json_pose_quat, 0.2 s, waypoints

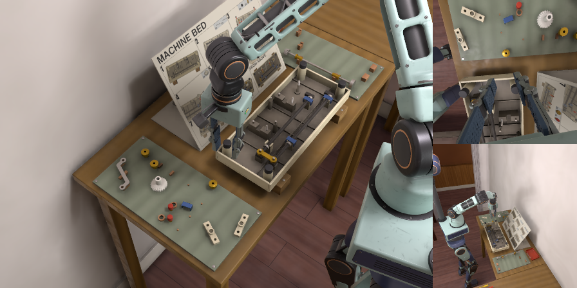R 434 -12 133, 0 0 -100, 100 -7 0, 39. Base. Camera 160 663 1093, 25 -56 -79, -92 -40 -1
{"arm": {"position": [0.434, -0.012, 0.133], "rotation": [0.001, 0.731, 0.682, -0.002], "gripper": 0.039}, "base": [0.000, 0.000, 0.000]}

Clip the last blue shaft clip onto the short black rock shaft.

{"arm": {"position": [0.456, 0.036, 0.126], "rotation": [0.003, 0.722, 0.692, 0.002]}}
